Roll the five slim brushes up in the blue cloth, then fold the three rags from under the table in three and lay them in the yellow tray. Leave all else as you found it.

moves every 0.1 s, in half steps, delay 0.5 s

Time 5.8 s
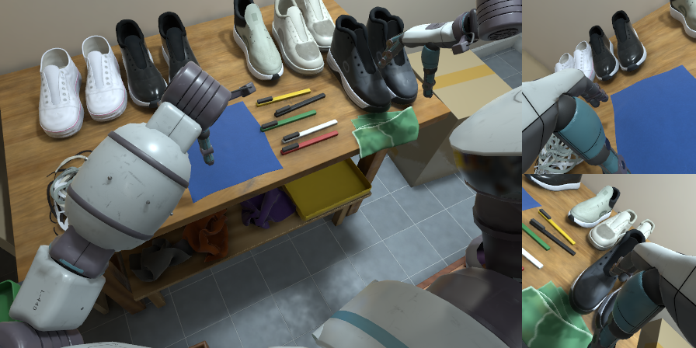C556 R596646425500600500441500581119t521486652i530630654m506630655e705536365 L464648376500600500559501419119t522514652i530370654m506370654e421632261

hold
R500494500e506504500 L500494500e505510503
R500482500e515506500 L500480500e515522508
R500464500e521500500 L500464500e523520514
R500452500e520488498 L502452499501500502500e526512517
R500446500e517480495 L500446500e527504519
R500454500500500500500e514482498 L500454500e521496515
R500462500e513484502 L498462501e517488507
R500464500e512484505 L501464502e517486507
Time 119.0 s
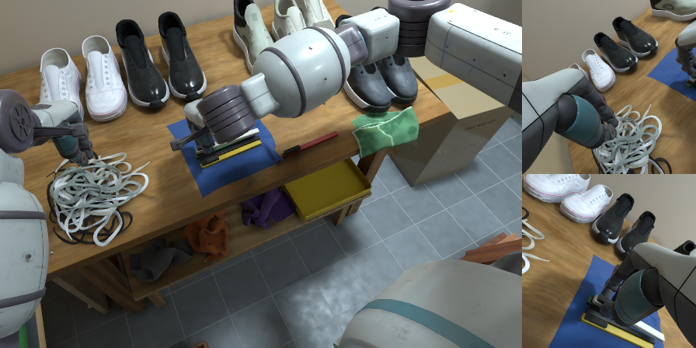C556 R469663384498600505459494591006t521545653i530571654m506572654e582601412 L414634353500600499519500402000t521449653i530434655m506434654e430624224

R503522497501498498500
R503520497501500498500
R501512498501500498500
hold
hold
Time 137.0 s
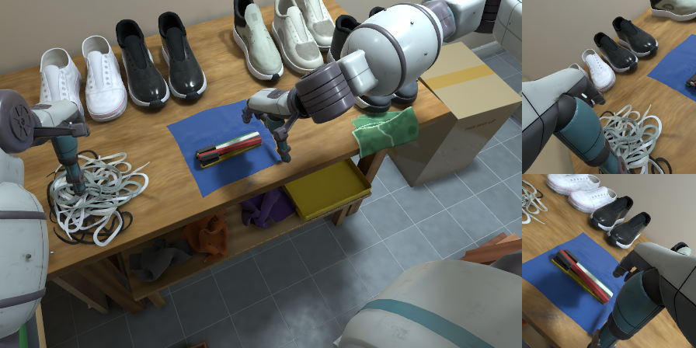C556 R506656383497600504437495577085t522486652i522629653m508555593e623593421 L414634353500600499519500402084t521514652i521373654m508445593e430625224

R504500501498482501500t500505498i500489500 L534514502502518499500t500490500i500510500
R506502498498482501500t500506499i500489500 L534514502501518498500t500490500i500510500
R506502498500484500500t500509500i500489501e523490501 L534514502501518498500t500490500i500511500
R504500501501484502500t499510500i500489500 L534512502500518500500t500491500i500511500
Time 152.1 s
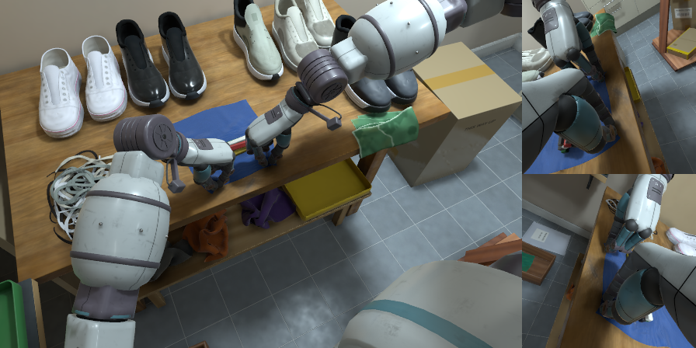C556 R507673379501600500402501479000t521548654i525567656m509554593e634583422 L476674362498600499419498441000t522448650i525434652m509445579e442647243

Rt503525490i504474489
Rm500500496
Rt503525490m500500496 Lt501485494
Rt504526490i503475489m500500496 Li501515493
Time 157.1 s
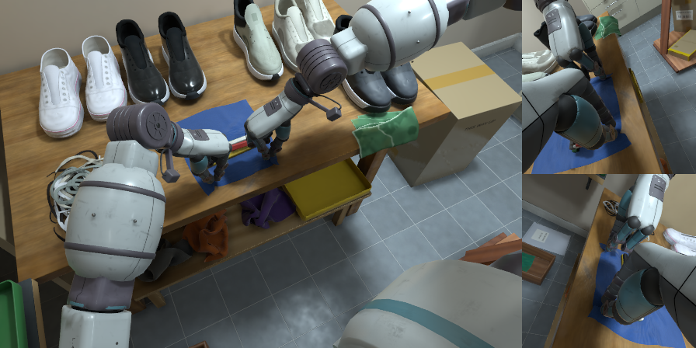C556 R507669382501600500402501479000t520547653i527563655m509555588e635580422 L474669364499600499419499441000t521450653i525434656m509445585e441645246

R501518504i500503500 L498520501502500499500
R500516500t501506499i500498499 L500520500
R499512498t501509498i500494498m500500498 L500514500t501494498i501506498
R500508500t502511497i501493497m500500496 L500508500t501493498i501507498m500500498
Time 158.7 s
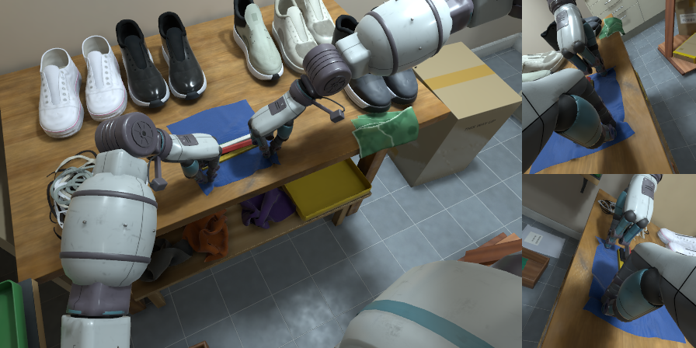C556 R508673386495600499402495480000t518550654i526563655m509555579e639584421 L470673366504600504419505442000t520449653i526434655m509444579e442647244

R511504486e510502499 L503506482
R511504486e510504499 L503506482
R512504486e510504499 L505506482
R512504486e510504499 L505506482
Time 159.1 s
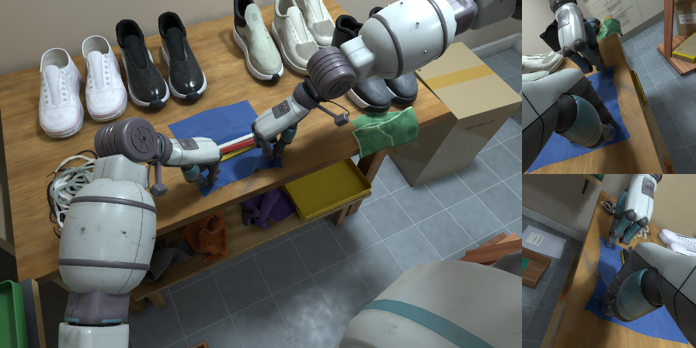C556 R510673383495600499402495480000t518550654i525563654m509556579e641585421 L470674363504600504419505442000t520448653i526434656m509444579e442647241

R511504486e506504498 L505506482
R508504485e508504500 L506506484
R509504483e508504500 L506506484
R509504483 L506506484
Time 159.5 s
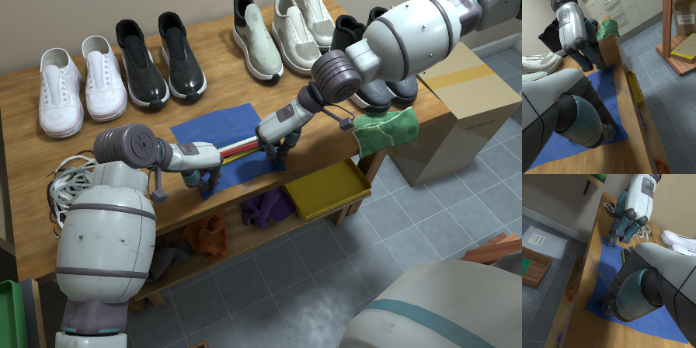C556 R512673380495600499402495480000t518550654i525563654m509556579e643585420 L471674360504600504419505442000t519448652i525433655m509444579e442647238

R510504484 L507506483
R510504484 L507506483
R508504485 L506506484
R505504490 L504506486
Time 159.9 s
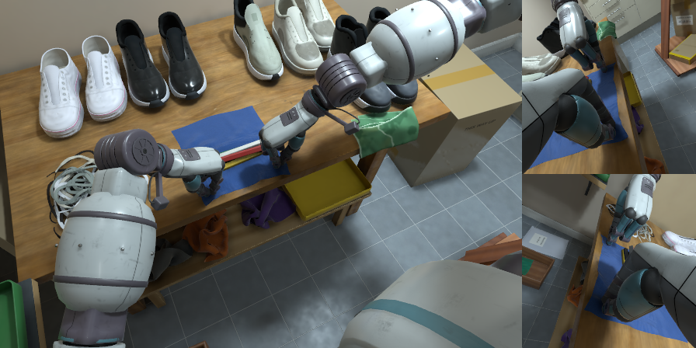C556 R514673377495600499402495480000t518550654i525563654m509556579e645586420 L472674356504600504419505442000t519448652i525433655m509444579e442647234

R504504493 L503506491
hold
hold
hold
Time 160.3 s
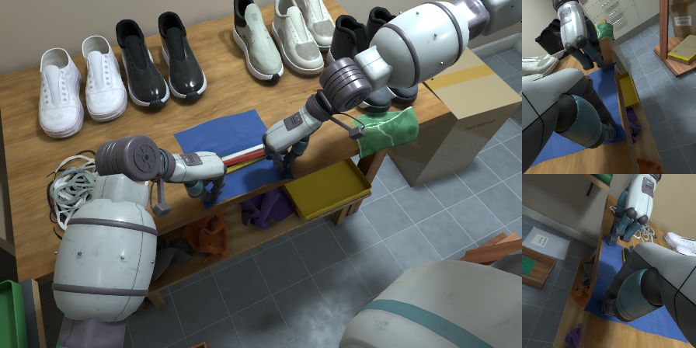C556 R516673374495600499402495480000t518550654i525563654m509556579e646587420 L473674353504600504419505442000t519448652i525433655m509444579e442646231

hold
hold
hold
hold
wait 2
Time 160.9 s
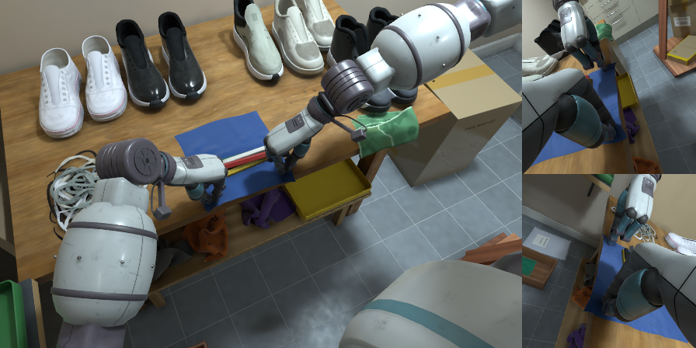C556 R517673373495600499402495480000t518550654i525563654m509556579e646587420 L473674352504600504419505442000t519448652i525433655m509444579e442646230

hold
hold
hold
hold
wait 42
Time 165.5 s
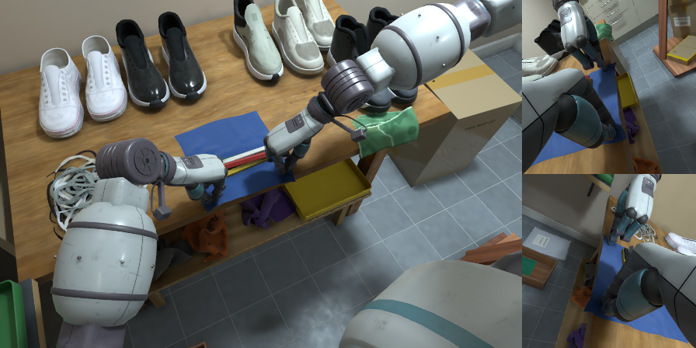C556 R517673373495600499402495480000t518550654i525563654m509556579e646587420 L473674352504600504419505442000t519448652i525433655m509444579e442646230

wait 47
L501506498
R501504498 L503506495
R503504495 L502506493
R503504495 L504506493
R503504495 L503506491
R503504495 L503506491
R503504495 L503506491
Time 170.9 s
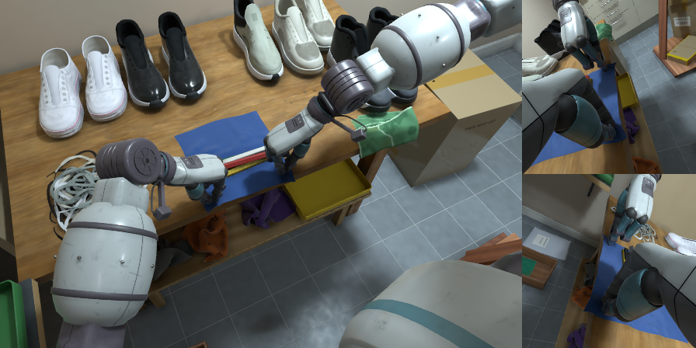C556 R517673373495600499402495480000t518550654i525563654m509556579e646587420 L473674352504600504419505442000t519448652i525433655m509444579e442646230

R503504495 L504506493
R503504495 L504506493
R503504495 L504506493
R503504495 L504506493
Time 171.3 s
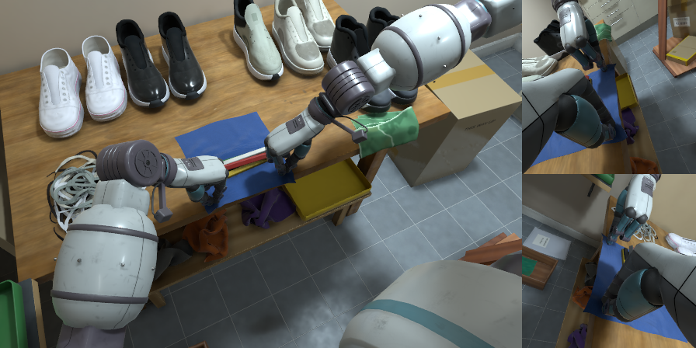C556 R517673372495600499402495480000t518550654i525563654m509556579e646588420 L474674350504600504419505442000t519448652i525433655m509444579e442646228

L502506493
R501504498
hold
hold
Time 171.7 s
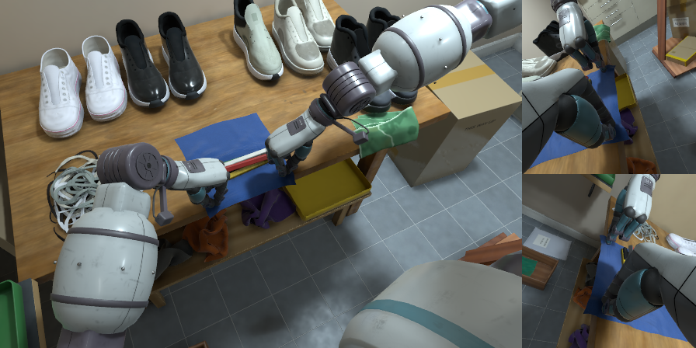C556 R517673371495600499402495480000t518549654i525563654m509556579e646588420 L475674349504600504419505442000t519448652i525433655m509444579e442646227

hold
hold
hold
hold
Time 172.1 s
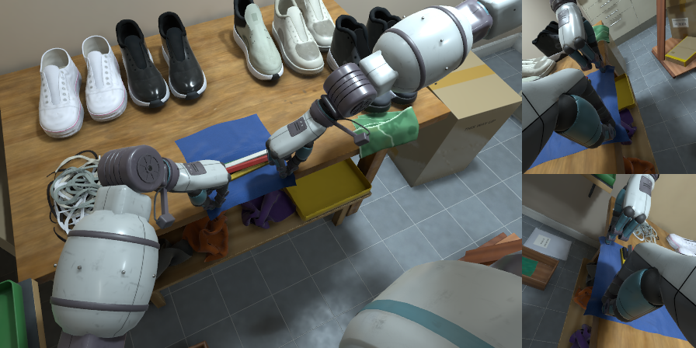C556 R518673370495600499402495480000t518549654i525563654m509556579e646588420 L475674348504600504419505442000t519448652i525434655m509444579e442645226

hold
hold
hold
hold
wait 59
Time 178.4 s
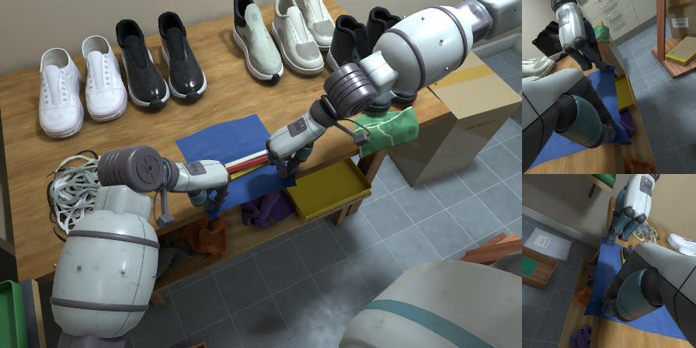C556 R518673370495600499402495480000t518549654i525563654m509556579e646588420 L475674348504600504419505442000t519448652i525434655m509444579e442645226

hold
hold
hold
hold
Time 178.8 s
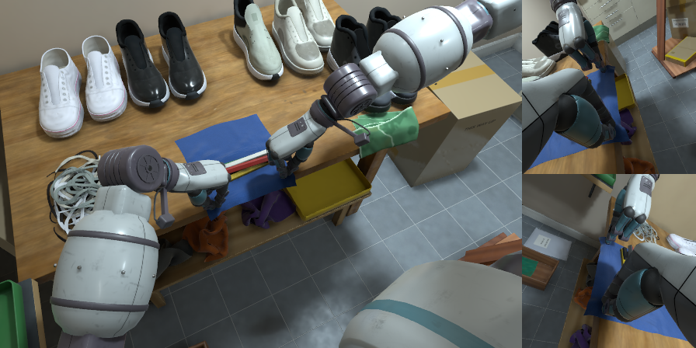C556 R518673370495600499402495480000t518549654i525563654m509556579e646588420 L475674348504600504419505442000t519448652i525434655m509444579e442645226

hold
hold
hold
hold
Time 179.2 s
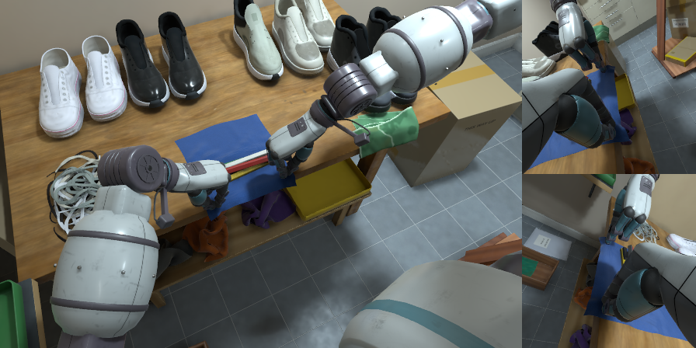C556 R518673370495600499402495480000t518549654i525563654m509556579e646588420 L475674348504600504419505442000t519448652i525434655m509444579e442645226

hold
hold
hold
hold
